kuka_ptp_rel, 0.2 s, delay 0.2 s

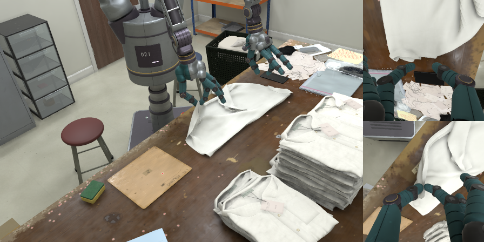R joints -49 69 -20 98 22 23 -72, 552 265 893, 1 14 -99, -1 99 14, 0, tips 0 -15 232, 37 124 232, 0 13 236, -37 124 232. L joints 56 32 -17 131 -32 -17 3, 257 658 863, 20 17 -97, -74 -62 -26, 53, tips 0 42 232, 37 -164 207, 0 -39 235, -37 -164 207. Torso joints 227. Camera 1999 247 1851, -80 -4 -60, 2 99 -10

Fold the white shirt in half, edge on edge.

R: PTP_REL {A1 -0.93, A2 2.68, A3 -0.76, A4 -0.55, A5 1.19, A6 -0.75, A7 -0.05}
L: PTP_REL {A1 0.09, A2 0.03, A3 0.07, A4 -0.07, A5 -0.07, A6 0.04, A7 0.04}
